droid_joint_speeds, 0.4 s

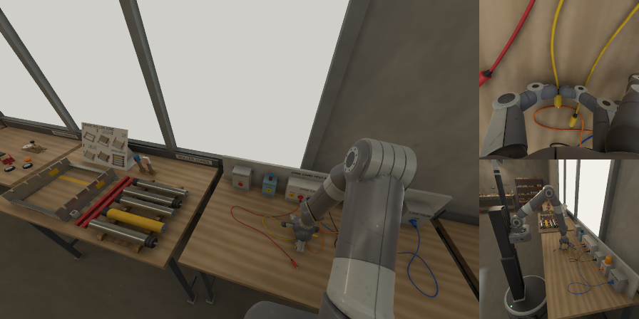R joints 10 45 8 121 -30 13 17, 517 -18 4, 8 0 -100, 100 1 8, 1, tips 0 -15 158, 30 123 158, 0 10 160, -30 120 161. Torso joints 869. Base. Camera 23 175 899, 75 17 -64, 22 -98 0

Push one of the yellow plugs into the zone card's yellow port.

[0.02, -0.05, 0.02, 0.02, 0.00, 0.04, -0.02, 1.00, 0.000, 0.007, -0.001, 0.000, -0.021, 0.016, 0.000, -0.012, -0.005, 0.000, -0.023, 0.022, 0.000, 0.000, 0.000, 0.000]
